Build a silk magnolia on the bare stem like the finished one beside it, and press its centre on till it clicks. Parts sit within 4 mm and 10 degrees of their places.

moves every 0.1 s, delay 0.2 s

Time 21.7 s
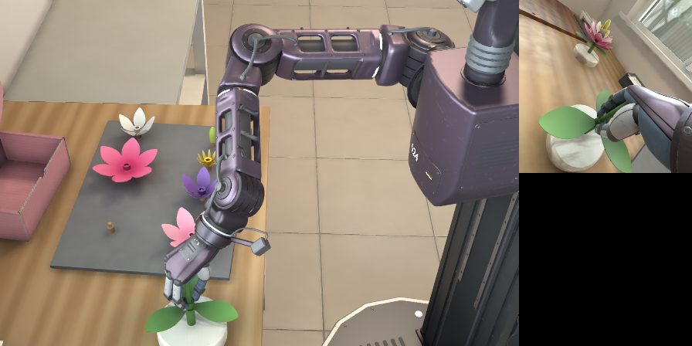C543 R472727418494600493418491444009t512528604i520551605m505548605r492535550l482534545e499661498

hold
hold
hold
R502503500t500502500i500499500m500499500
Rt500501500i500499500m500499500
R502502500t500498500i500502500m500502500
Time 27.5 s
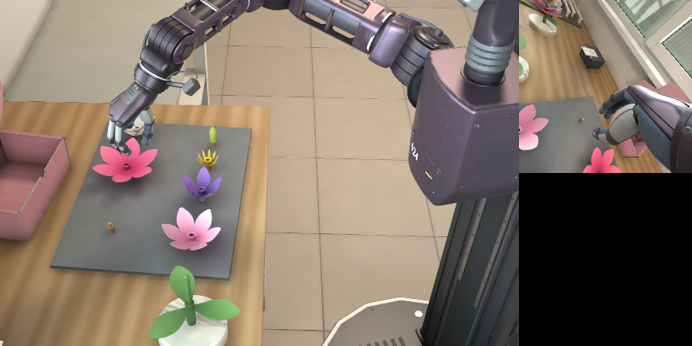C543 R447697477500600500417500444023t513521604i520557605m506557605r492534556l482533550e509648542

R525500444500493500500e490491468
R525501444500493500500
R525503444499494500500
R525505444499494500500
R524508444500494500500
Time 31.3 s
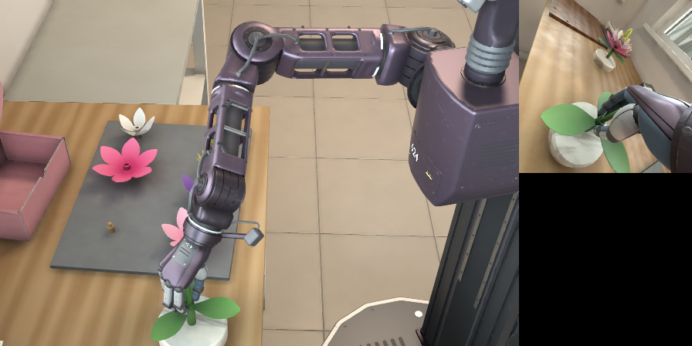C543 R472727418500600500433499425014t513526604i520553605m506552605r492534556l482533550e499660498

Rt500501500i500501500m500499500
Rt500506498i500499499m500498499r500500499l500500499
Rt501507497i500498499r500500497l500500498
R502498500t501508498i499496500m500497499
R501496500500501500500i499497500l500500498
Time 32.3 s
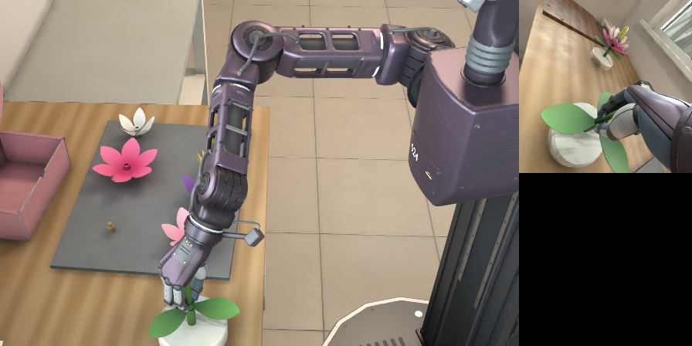C543 R472726418500600500427500432009t513528605i520552606m505549605r492534552l482533547e499659497

R501506499
Rt500507498m500498500r500501499
R501503500
hold
hold
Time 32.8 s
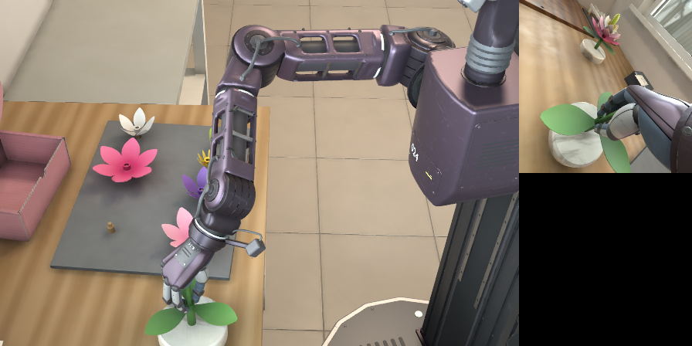C543 R472727418500600500420500441009t512528605i520551606m505548605r492535550l482534545e499660495

Rt501503499i500499499m500499499
R501500500t500499500i500499500m500500499
Rt500498500i500502500m500502500
R501499499t500496500i500504500m500504500
R501499499t500495500i500506500m500507500r500500501l500500501
R501497499t500497500i500506500r500500502l500499503
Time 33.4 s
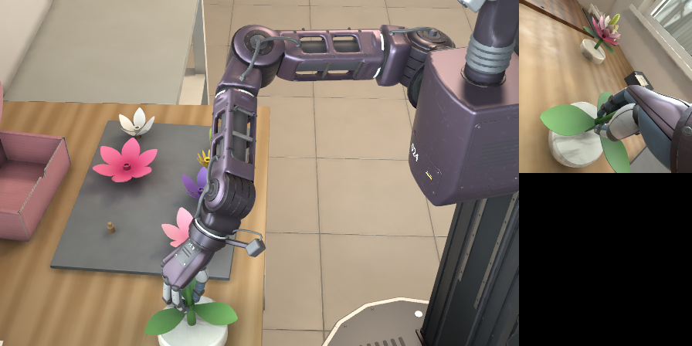C543 R472727418500600500420500440013t512526605i520552605m505550605r492535550l482534545e499660495

R501493500i500502500r500501503
R501487500i500499500m500501500r500500503l500500502
R501475500l500500501e502484503
R501462500l500500501e504475504
R502450500r500500501l500500501e506469505
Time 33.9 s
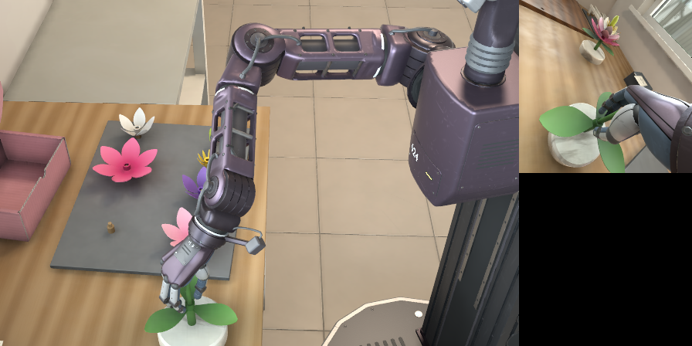C543 R472723418500600500420500440020t512523605i520556605m505556605r492535553l482534548e500657496

R500445502e507469508
R495450515500501500500
R488460530500502500500r500499501
R482475545500503500500r500499502l501499501
R479487552500503500500e502495545
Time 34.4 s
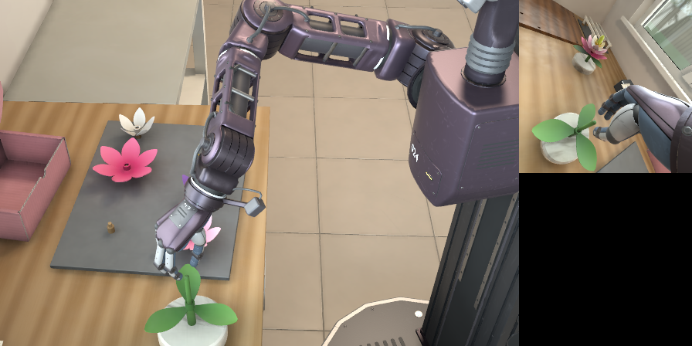C543 R471702421500600500419500441020t512523605i520555605m505556605r492535554l481534549e502645503

R478496555500503500500e503499546
R478498554500503500500
R477499554500503500500
R478500554501503500500
R477500555501503500500e509507538
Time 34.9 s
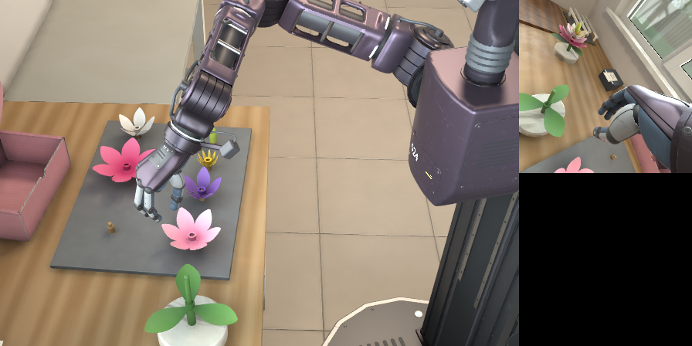C543 R459697449500600499416499445020t512523605i520555605m505556605r492534556l482533550e503645524

R478499555500503500500e511506536
R478499554500504500500e511507533
R478501554500504500500e511509530
R478504554501503500500
R478509554501503501500
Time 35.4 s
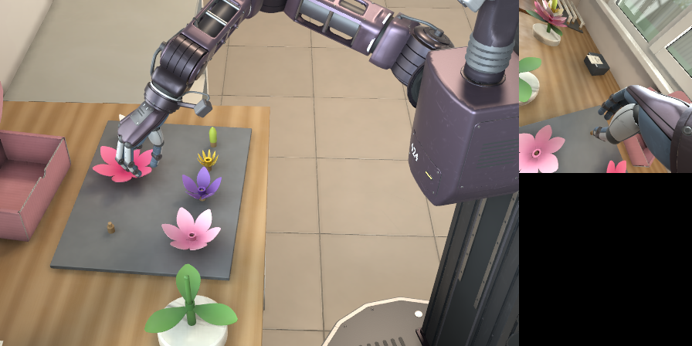C543 R448697475500600499413500450020t512523605i520555605m505556605r492534556l482533550e508648541

R479514552500503501500
R479520551500503500500
R480526548500503500500e504518513
R481531546501503500500e504516510
R484536540501503501500
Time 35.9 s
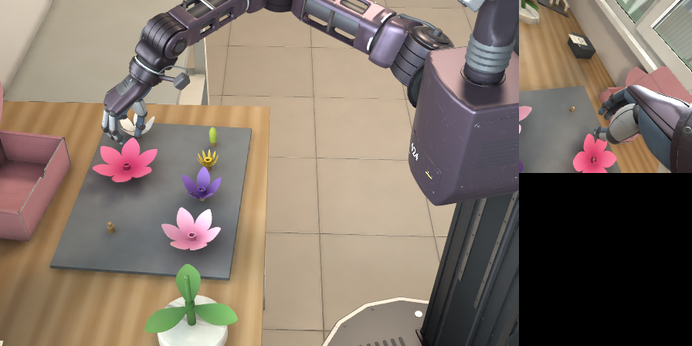C543 R438703498500600499411500454020t512523605i520555605m505556605r492534556l482533550e512656551

R486539534
R490539524500502500500
R494535516
R498527508
R500518503
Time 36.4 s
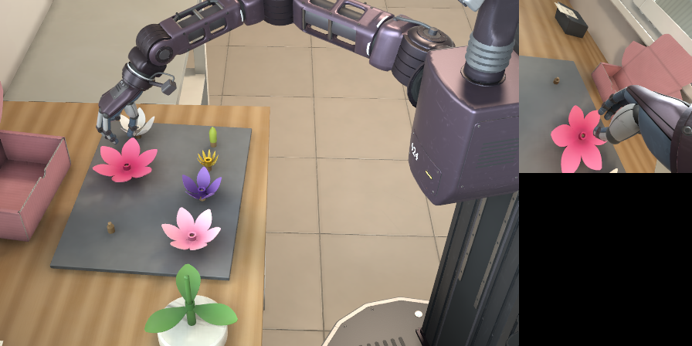C543 R431721515500600500410500457020t512523605i520555605m505556605r492534556l482533550e511666552

R501508500
R501502499
hold
hold
R501504499
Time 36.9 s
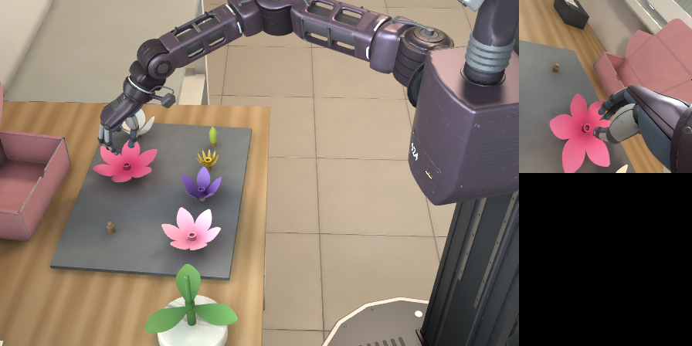C543 R430728516500600500409500458020t512523605i520555605m505556605r492534556l482533550e511668552

R501509498
R502517499
R501521499
R502523499
R501519499
R501513500
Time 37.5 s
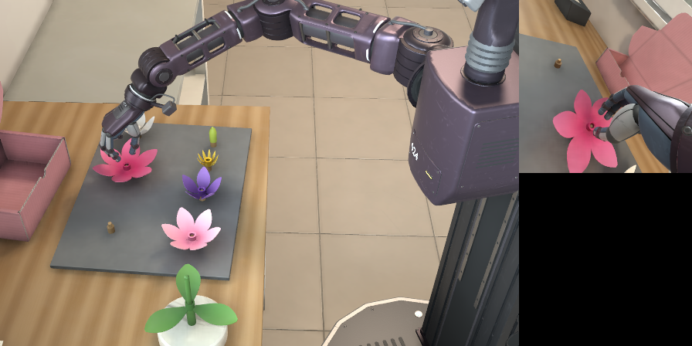C543 R431735516500600500409500457020t512523605i520555605m505556605r492534556l482533550e510672551

R501508500
hold
R502502499
Rt501500500
Ri499500500
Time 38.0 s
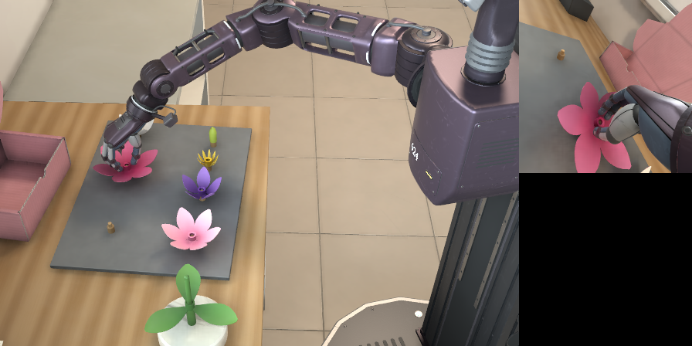C543 R431739516500600500409500458019t512523605i520555605m505556605r492534556l482533550e510674550

Rm501500500
Rt501505500i500495500m500495500
hold
Rt500505500i500495500
Rt500499500i500495500m500495500
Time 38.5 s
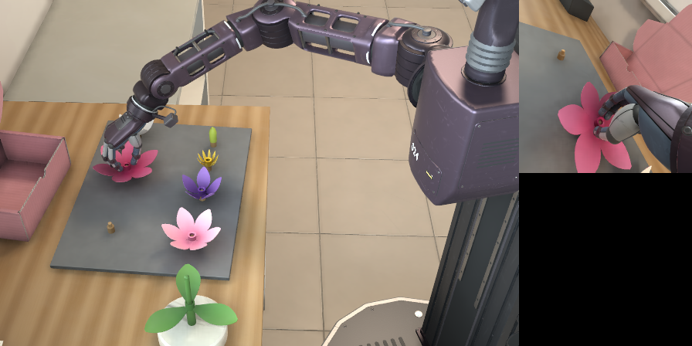C543 R431740516500600500409500458013t513526605i520552605m505552605r492534556l482533550e510675550

Ri500499500m500496500
Rm500495500
Rt500505499i499498499m500500499
Rt501511498i499496499m500499499r500500498l500500499
Rt501515496i499494498m500497498l500500498
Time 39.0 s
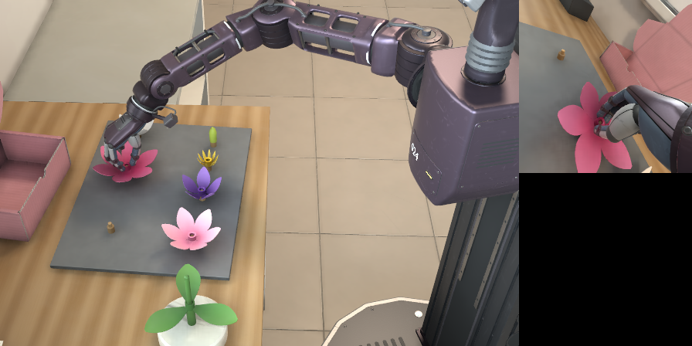C543 R430740516500600500409500458011t513525605i520550605m505548605r492534556l482533550e510675550

Rm500496498r500500497
R501496499i499492497m500494497l501500498e498494499
R500489499r500500498l501500498e501491501
R501476497i498493498r500500498
R503463494500499501500
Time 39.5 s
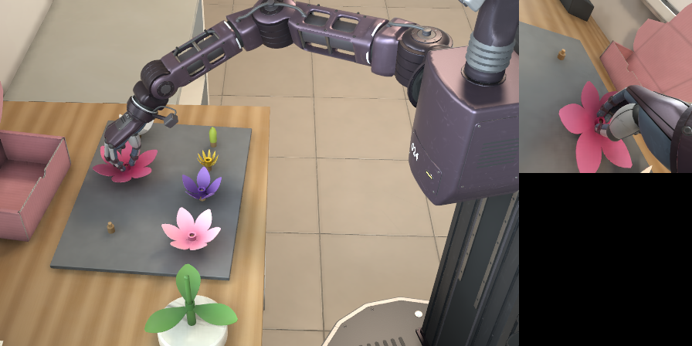C543 R430738516500600500409500458008t512528604i521549605m505549605r492534553l483533547e510673550

R506453487500497501500r500500498l500500498
R510447478501495500500
R514448469501493499500e501474499
R517451462500492500500r500500498l500501498e502474498
R519457458500491500500
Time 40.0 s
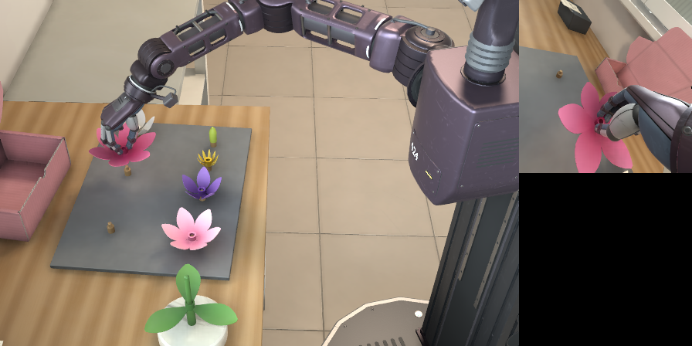C543 R433718509499600500412500452008t512528604i520549606m505549605r492534550l483533545e511663552

R521461454500491500500
R521467451500490499500r499501499l500501499
R523472448500489499500
R524479445500489500500e492485480
R525486444500489500500e491486477
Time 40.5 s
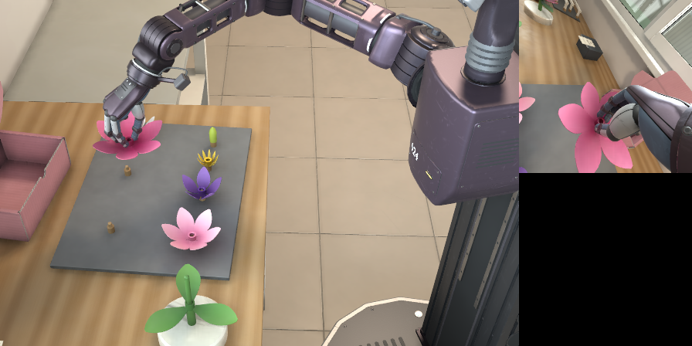C543 R443700487500600500421500439008t512528604i520549606m505549605r492535548l482535543e510654547

R525493442499488500500m500495498r500501499e490490475
R526497442499488500500e489493472
R526500442500488500500
R526501442500488500500
R525502442500488500500
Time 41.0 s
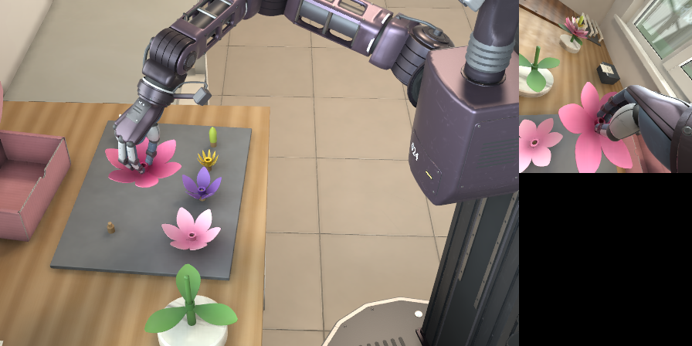C543 R453697463500600500432500427008t512528604i520550606m506549605r491535547l482535543e505649534

R525504441499488500500e490500461
R525506442499489500500e492500459
R525508443499489500500e493503458
R524509449500489500500e495505460
R520509456500491500500
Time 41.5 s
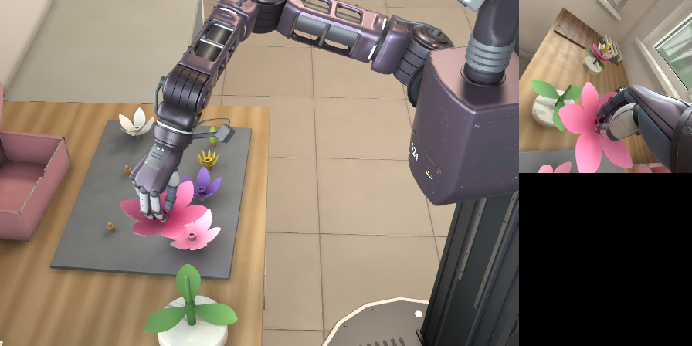C543 R466699433500600500449500414008t512528604i520550606m506549605r491536547l482535543e501649516

R515508466500493500500
R511506476500495500500
R507503486
R504501494499499500500
hold
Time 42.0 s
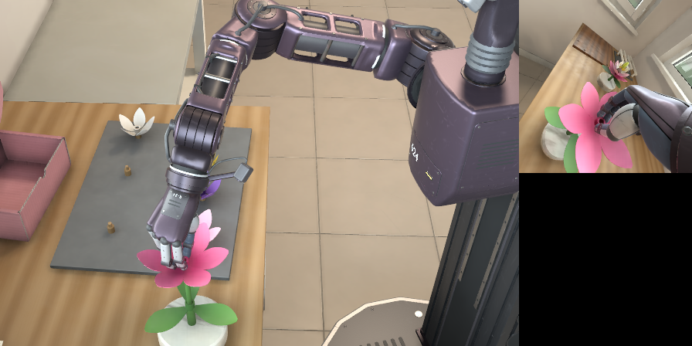C543 R472703418500600501459501409008t512528604i520550606m506549605r491536547l482535543e500652503

hold
hold
hold
R501502500500500499500
R501504501499499499500
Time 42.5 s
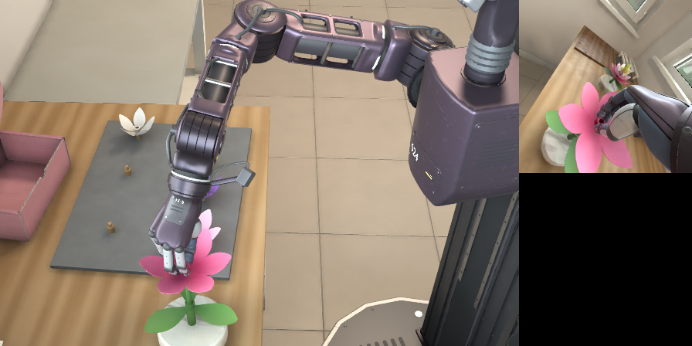C543 R472703417500600499459500409008t512528604i520550606m506549605r491536547l482535543e500652503

R500506501499499498500
R500505501
R500506500499499499500
R501506499
R501506499
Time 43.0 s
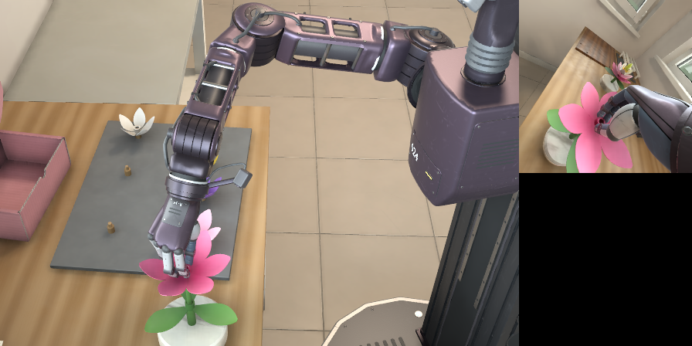C543 R472706418503600498461499408008t512528604i520550606m506549605r491536547l482535543e499655504

R501505499
hold
R502501500
R502500500
Rt502512496m499495498
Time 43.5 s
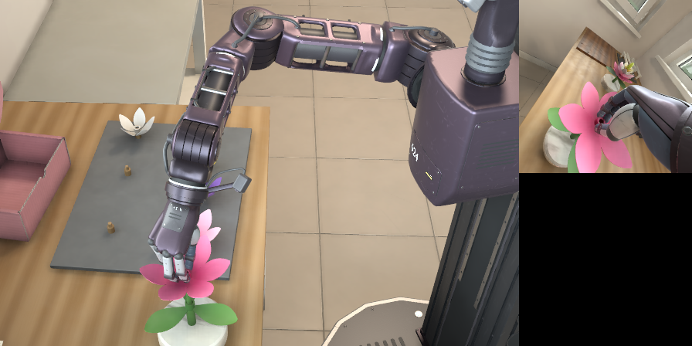C543 R472708418503600498461499408008t512528604i520550606m506549605r491536547l482535543e499656504

hold
hold
R501503499t502511497i499493498
R501508499t501509497i500494498m500496498
R501515499501500500500t501507498i500495498m500497499
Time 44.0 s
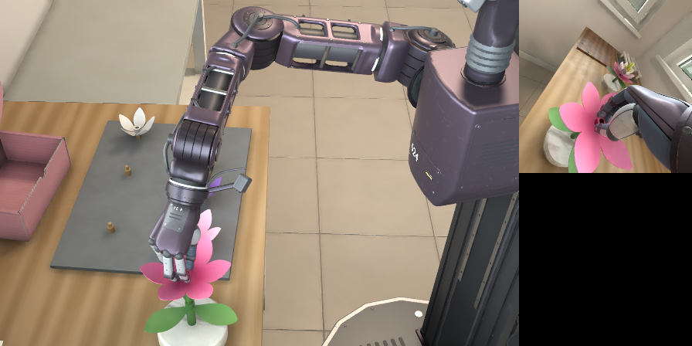C543 R472708418503600498461499408008t513528604i520550606m505549605r491536547l482535543e499656504

R501520500m500498499l500500501
R501524499t501506498r500500501e499509497
R502525499i499496499
R502523499r500500502l500500501
R501519500t500505499l501499502
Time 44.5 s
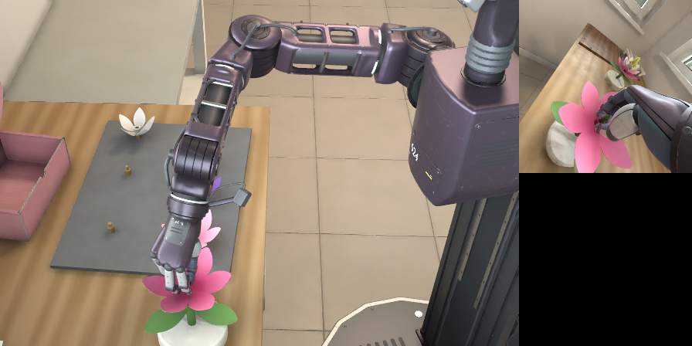C543 R472718418503600499461500408009t513528604i521549605m505549605r491535548l482535543e498661503

R501513500
R501508500m500498500
Ri499497499m500499500r500499501
hold
hold
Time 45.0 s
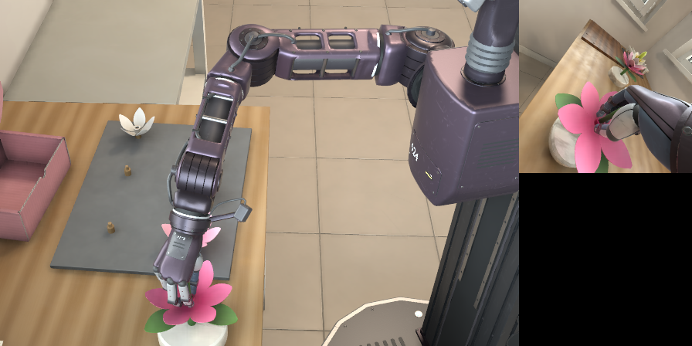C543 R472723418503600498461500408009t513528605i521550606m505549605r492535550l482534545e498664502

Rt500503499i500498499
Rt500499500i500499500m500499500r500501499
R501500500t500498500i500502500m500502500
R501499500t500495500i500504500m500505500
Rt500495500i500505500m500506500
R501497499
R501494499t500496500
R501488499t500498500i500502500r500500501
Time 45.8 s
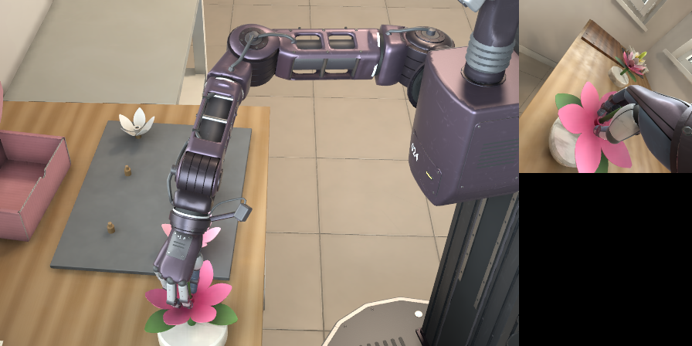C543 R472723418503600499461500408018t513523604i521554606m505554605r492535550l482534545e498664503

R501476500t500501500i499501500l500500501
R501464501r500500503l500500502
R501457508r500500502l500500503e503475510
R501460517
R499476534500501500500r500500502
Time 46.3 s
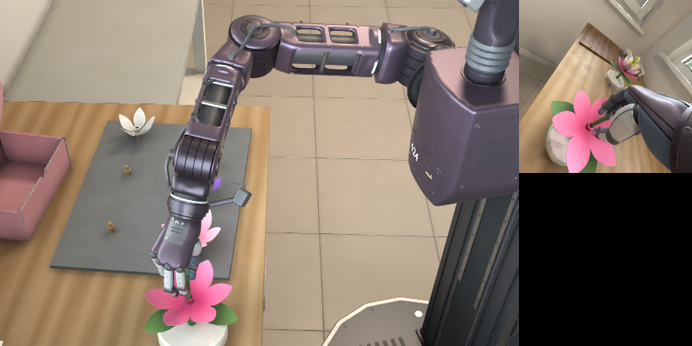C543 R472709420503600498461500408020t513523604i520556606m505555605r492535552l482534548e499657504

R498493549501501501500i500499500l500500501
R497507557
R497513559501501501500r500499501e508505552
R497517556l500500501e511507550
R498520555501501500500e513510547
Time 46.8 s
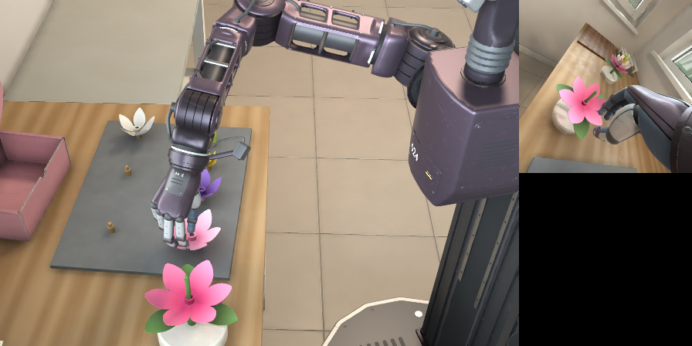C543 R470708444501600499459499409019t513523604i520555606m505555605r492535554l482534549e501655525

R498526550501501500500r500499501e513515541
R498531544501501501500l500499500
R499533532
R500532521
R500525510l501500500
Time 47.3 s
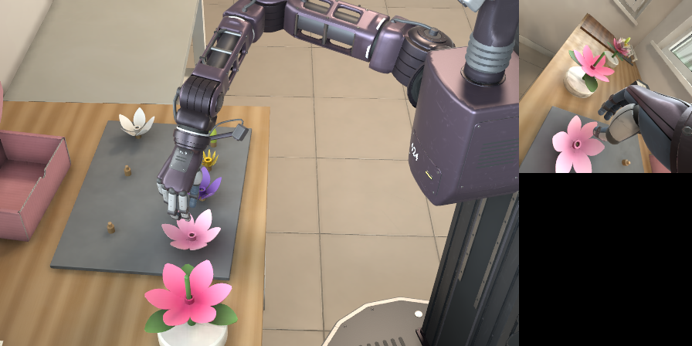C543 R469720464500600500458500409019t513523604i520555606m505555605r492534555l482533550e507662543

R500517504
R500508500
R501503500
hold
hold
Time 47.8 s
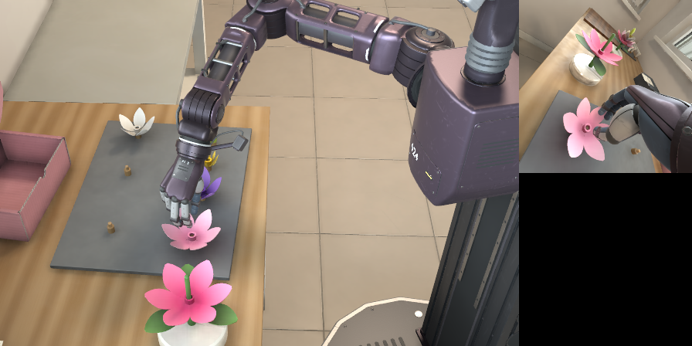C543 R469728467500600500458500409019t513523604i520555606m505555605r492534555l482533550e507666545

hold
R501504499
R501509498
R501517498
R501522499e498506496
R501523500e497507495
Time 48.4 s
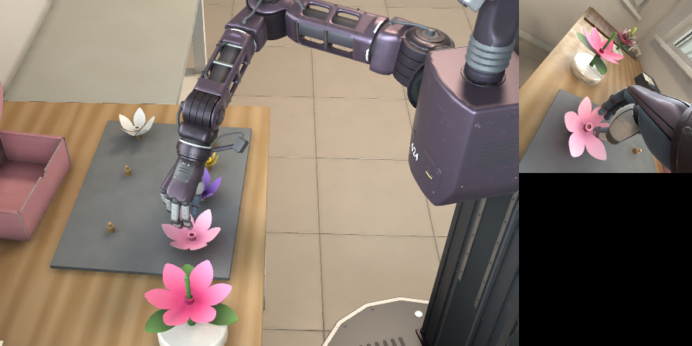C543 R469731466500600500458500409019t513523604i520555606m505555605r492534555l482533550e507668544

R501519499e498507496
R501513499e499508497
R501508499e499506498
R501503499e500503500
R501502500501501500500
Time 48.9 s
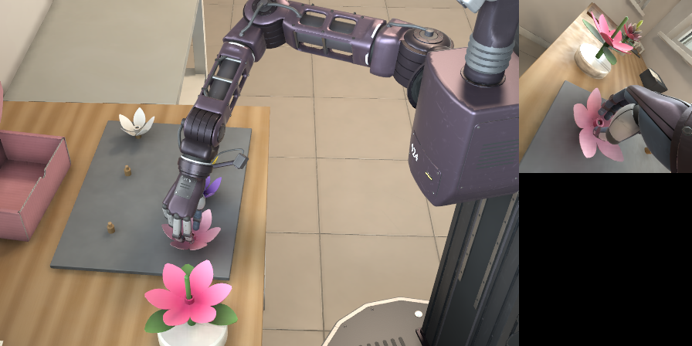C543 R469739466500600500458500409019t513523604i520555606m505555605r492534555l482533550e506671543

R501502500
Ri500501499
hold
Ri500502500
Rt500498500
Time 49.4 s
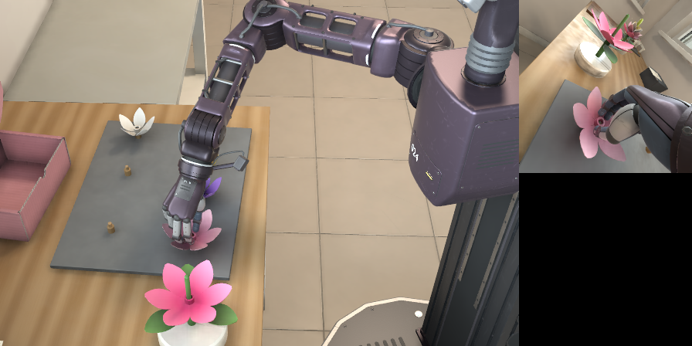C543 R469739466500600500457500410018t513524604i520554605m505555605r492534555l482533550e506671543

Rt500503500i500498500m500495500
Ri500497500
Rm501500500
Rt500498501i500497501m500502500
Ri500497501
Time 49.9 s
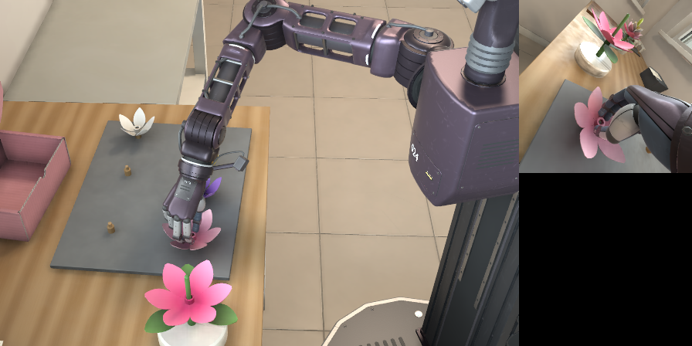C543 R469740466500600500457500410013t513526604i520552605m505552605r492534555l482533550e506671543

Rt500497500i500496500
Ri500494500
Rt500502500i500499500m500499500
Rt500508498i500498499m500497499r500500499
Rt501513497i499497498m500495498r500500497l500500498
